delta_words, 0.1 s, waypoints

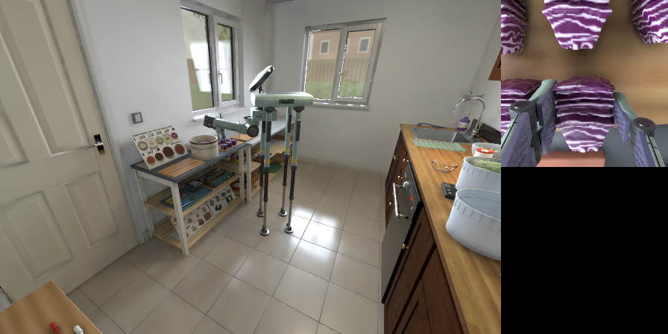R -298 624 2061, 8 100 -6, -56 0 -83, 52. Base. Camera 1467, 0 41 91, 100 1 0

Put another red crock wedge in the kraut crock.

R left 11 up 66 near 14 cw 9 close 12 B500500500
